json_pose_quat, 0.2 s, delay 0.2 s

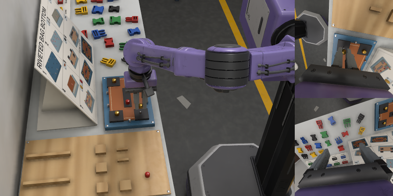R 598 -265 1104, 0 0 -100, 0 100 0, 94. L 488 146 919, 0 0 -100, 100 7 0, 14. Base. Camera 511 1043 1848, -3 -70 -71, -100 4 1
{"right": {"position": [0.598, -0.265, 1.104], "rotation": [0.000, 0.000, -1.000, 0.000], "gripper": 0.094}, "left": {"position": [0.488, 0.146, 0.919], "rotation": [0.001, -0.681, -0.732, 0.001], "gripper": 0.014}, "base": [0.000, 0.000, 0.000]}

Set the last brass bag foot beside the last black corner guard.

{"right": {"position": [0.598, -0.266, 1.104]}, "left": {"position": [0.488, 0.146, 0.904], "rotation": [0.000, -0.681, -0.732, 0.000], "gripper": 0.000}}
